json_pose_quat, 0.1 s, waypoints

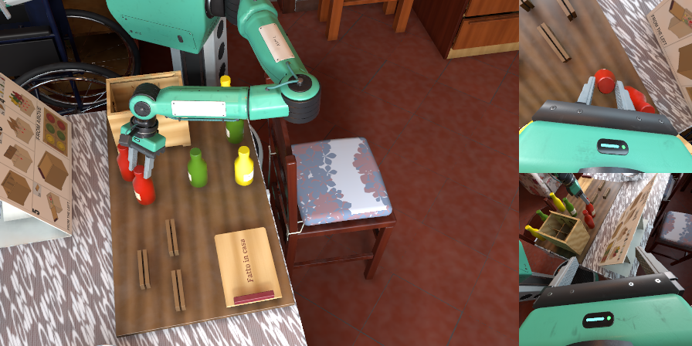R 426 -343 378, 35 68 -64, 88 -48 -2, 110. L 570 141 142, 32 -8 -94, -21 -98 1, 39. Base. Camera 1305 710 1281, -58 -19 -79, -33 94 2
{"right": {"position": [0.426, -0.343, 0.378], "rotation": [0.223, -0.780, -0.461, -0.359], "gripper": 0.110}, "left": {"position": [0.570, 0.141, 0.142], "rotation": [0.021, 0.980, -0.104, 0.166], "gripper": 0.039}, "base": [0.000, 0.000, 0.000]}

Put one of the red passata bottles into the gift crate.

{"right": {"position": [0.427, -0.343, 0.377], "rotation": [0.222, -0.780, -0.462, -0.359]}, "left": {"position": [0.570, 0.141, 0.146], "gripper": 0.000}}
